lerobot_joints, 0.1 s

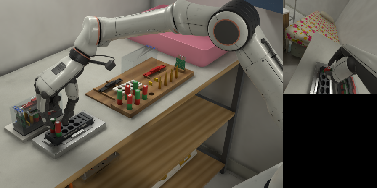R joints -27 37 74 27 67 -103, 605 444 873, -2 7 -100, -1 100 7, 11, tips 21 43 176, 22 90 178, 9 62 99, -14 57 87, -31 56 79. Torso joints 393. Camera -343 787 1604, 70 -47 -54, -54 -84 4
{"j1.pos": -27.1, "j2.pos": 37.3, "j3.pos": 74.5, "j4.pos": 26.6, "j5.pos": 67.2, "j6.pos": -103.2, "grip.pos": 8, "thumb_x.pos": 20.9, "thumb_y.pos": 43.4, "thumb_z.pos": 176.4, "index_x.pos": 22.0, "index_y.pos": 90.1, "index_z.pos": 178.5, "middle_x.pos": 9.0, "middle_y.pos": 62.1, "middle_z.pos": 99.4, "ring_x.pos": -14.0, "ring_y.pos": 56.7, "ring_z.pos": 87.3, "little_x.pos": -30.5, "little_y.pos": 55.6, "little_z.pos": 78.9, "t1.pos": 392.9}

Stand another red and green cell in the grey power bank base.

{"j1.pos": -26.8, "j2.pos": 36.6, "j3.pos": 73.7, "j4.pos": 25.4, "j5.pos": 68.7, "j6.pos": -102.7, "grip.pos": 9, "thumb_x.pos": 20.9, "thumb_y.pos": 43.4, "thumb_z.pos": 176.4, "index_x.pos": 21.9, "index_y.pos": 89.8, "index_z.pos": 178.4, "middle_x.pos": 9.0, "middle_y.pos": 62.1, "middle_z.pos": 102.4, "ring_x.pos": -14.0, "ring_y.pos": 57.7, "ring_z.pos": 92.3, "little_x.pos": -29.5, "little_y.pos": 55.6, "little_z.pos": 83.9, "t1.pos": 393.0}
